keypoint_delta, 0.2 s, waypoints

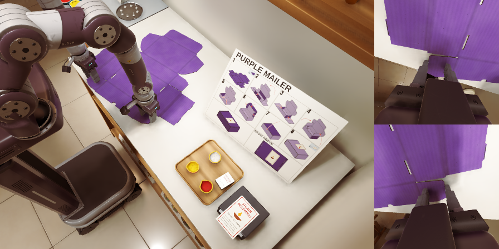R -163 893 550, -5 100 3, 78 6 -62, 42. L -425 895 754, 5 100 -4, 79 -6 -62, 42. Base. Camera 917, -1 87 49, 100 1 0

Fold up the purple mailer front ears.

R497493502499499498492501503 L503492499500499500508500494
